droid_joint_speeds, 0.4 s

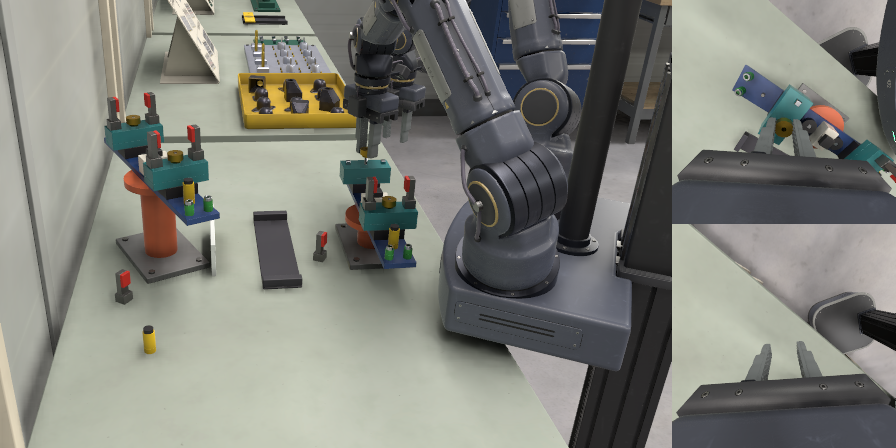R joints 11 20 -12 110 -21 44 -82, 393 -360 972, 0 0 -100, -96 27 0, 36. L joints -42 50 8 87 -23 61 122, 386 -126 1018, 0 0 -100, -87 50 0, 23. Torso joints 577. Base. Camera -13 1175 1536, 30 -84 -45, -93 -35 4

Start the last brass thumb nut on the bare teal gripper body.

[0.00, 0.00, 0.00, 0.00, 0.00, 0.00, 0.00, 0.67, 0.00, 0.02, -0.01, 0.02, -0.01, -0.03, 0.01, 1.00, 0.000, 0.000, 0.000, 0.000]
